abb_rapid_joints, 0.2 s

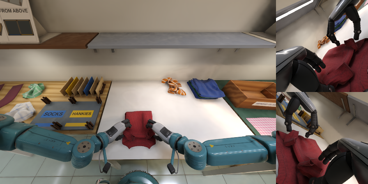R joints 57 53 -105 136 -25 -53 83, 356 -76 828, 32 25 -91, 72 56 41, 47, tips 15 16 124, 21 78 125, 4 78 125. L joints 71 48 -119 136 -27 -58 93, 357 68 830, 32 -25 -91, -72 56 -41, 47, tips 15 -16 124, 21 -78 126, 4 -78 126. Torso joints 282. Base. Head 0 46. Camera 159 0 1339, 70 0 -72, 0 -100 0
T_ROB_R: MoveAbsJ [57.3,52.9,-104.9,136.1,-25.4,-53.4,83.0], vmax, fine, tool0;
T_ROB_R: g_MoveTo 47.0;
T_ROB_R: Set_thumb [15.4,15.8,124.2];
T_ROB_R: Set_index [21.1,77.7,125.5];
T_ROB_R: Set_middle [4.1,77.9,125.3];
T_ROB_L: MoveAbsJ [70.8,47.9,-119.2,135.9,-26.7,-58.5,92.7], vmax, fine, tool0;
T_ROB_L: g_MoveTo 46.9;
T_ROB_L: Set_thumb [15.3,-15.9,124.3];
T_ROB_L: Set_index [21.4,-77.9,125.7];
T_ROB_L: Set_middle [3.9,-77.8,125.5];
Set_torso [282.4];
Set_base [0.0,0.0,0.0];
Set_head [0.0,45.8];

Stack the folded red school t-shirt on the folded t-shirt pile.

T_ROB_R: MoveAbsJ [59.1,52.5,-104.9,136.5,-21.1,-54.0,81.3], vmax, fine, tool0;
T_ROB_R: Set_thumb [15.5,15.2,124.3];
T_ROB_R: Set_index [21.2,77.7,125.5];
T_ROB_R: Set_middle [4.7,77.3,124.9];
T_ROB_L: MoveAbsJ [72.3,47.6,-119.1,136.2,-23.1,-58.5,91.5], vmax, fine, tool0;
T_ROB_L: g_MoveTo 47.1;
T_ROB_L: Set_thumb [15.3,-15.3,124.4];
T_ROB_L: Set_index [21.6,-78.0,125.8];
T_ROB_L: Set_middle [4.0,-78.0,125.6];
Set_head [0.0,45.6];
